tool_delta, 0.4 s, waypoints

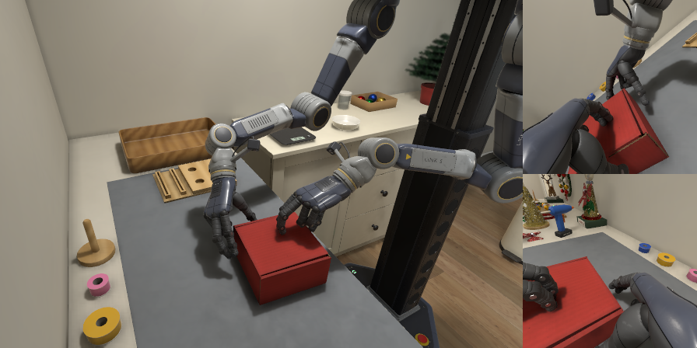R -27 491 551, 49 84 -25, -42 -3 -91, 96, tips 15 -12 123, 24 105 124, 6 106 125, -10 40 66, -22 39 59. L 95 465 557, -28 95 -12, 87 31 39, 69, tips 15 -5 124, 23 -89 125, 6 -90 126, -10 -40 67, -21 -39 60. Base. Camera 545, 1 51 86, 100 -3 0

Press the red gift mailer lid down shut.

R500500500i500500500m500500500r500500500l500500500 L499503506500500500498t499500501i500500500m500503500r500500500l500500500 B500500500
